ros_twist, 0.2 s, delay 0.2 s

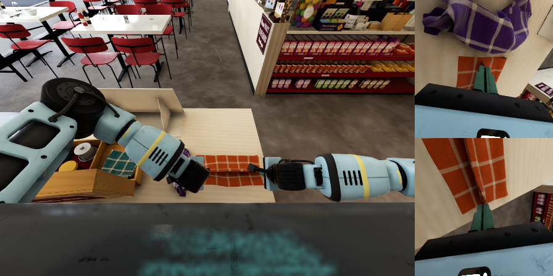R 386 -229 45, 49 0 -87, 87 -1 49, 2. L 391 35 47, 50 -1 -87, 87 -1 50, 2. Base. Head 0 52. Camera 107 0 623, 62 0 -78, 0 -100 0

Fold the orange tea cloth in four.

right_twist: {linear: {x: -0.022, y: 0.001, z: -0.030}, angular: {x: 0.00, y: 0.00, z: 0.00}}
right_gripper: {position: 0.002}
left_twist: {linear: {x: -0.020, y: 0.000, z: -0.031}, angular: {x: 0.00, y: 0.00, z: 0.00}}
left_gripper: {position: 0.003}
cmd_vel: {linear: {x: 0.000, y: 0.000}, angular: {z: 0.00}}
head: {pan: 0.00, tilt: 0.00}
